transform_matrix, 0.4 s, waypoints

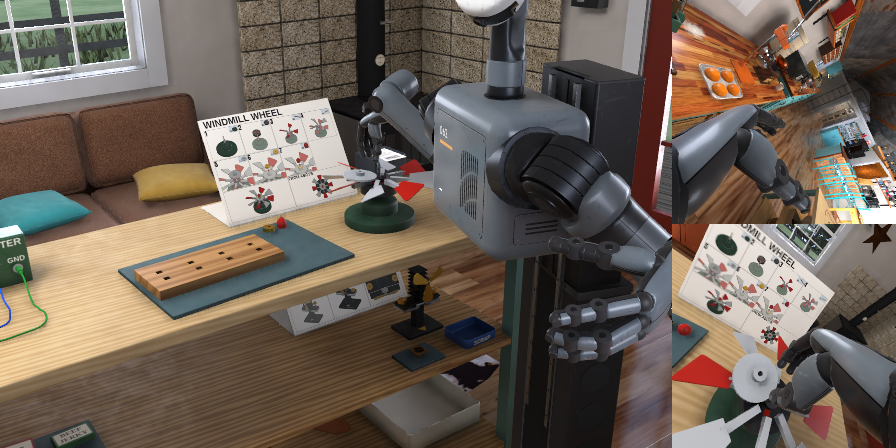R 92 -670 189, 4 -1 -100, 22 -98 2, 34, tips 17 22 124, 26 72 125, 6 72 125, -13 40 67. L 235 530 408, 89 -45 -1, -42 -84 34, 96, tips 17 13 122, 29 -106 123, 6 -107 125, -18 -107 121. Base. Camera 623 1163 772, -21 -90 -38, -97 24 -3
right matrix: 0.974 0.221 0.038 0.092 0.222 -0.975 -0.009 -0.670 0.035 0.017 -0.999 0.189; gripper: 0.034; thumb: 0.017 0.022 0.124; index: 0.026 0.072 0.125; middle: 0.006 0.072 0.125; ring: -0.013 0.040 0.067
left matrix: 0.159 -0.421 0.893 0.235 0.300 -0.841 -0.451 0.530 0.940 0.340 -0.007 0.408; gripper: 0.096; thumb: 0.017 0.013 0.122; index: 0.029 -0.106 0.123; middle: 0.006 -0.107 0.125; ring: -0.018 -0.107 0.121
base: 0.000 0.000 0.000

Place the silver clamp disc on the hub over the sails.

right matrix: 0.980 0.185 0.080 0.116 0.187 -0.982 -0.024 -0.672 0.075 0.039 -0.996 0.173; gripper: 0.038; thumb: 0.017 0.020 0.124; index: 0.026 0.074 0.125; middle: 0.006 0.073 0.125; ring: -0.014 0.040 0.066
